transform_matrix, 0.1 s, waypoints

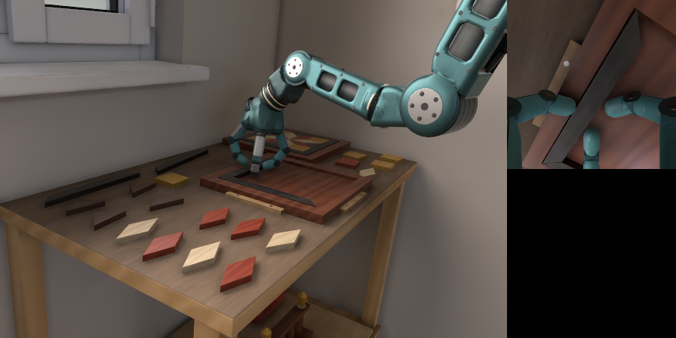R 514 142 14, 9 4 -100, -87 -48 -10, 37, tips 0 -29 136, 22 13 136, -22 13 136. Base. Camera -275 598 308, 83 -47 -30, -47 -88 8
matrix: 0.478 -0.873 0.092 0.514 -0.878 -0.477 0.038 0.142 0.010 -0.099 -0.995 0.014; gripper: 0.037; thumb: 0.000 -0.029 0.136; index: 0.022 0.013 0.136; middle: -0.022 0.013 0.136
base: 0.000 0.000 0.000

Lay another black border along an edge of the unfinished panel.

matrix: 0.488 -0.869 0.082 0.514 -0.873 -0.486 0.040 0.142 0.005 -0.091 -0.996 0.014; gripper: 0.042; thumb: 0.000 -0.031 0.136; index: 0.025 0.014 0.136; middle: -0.023 0.013 0.136
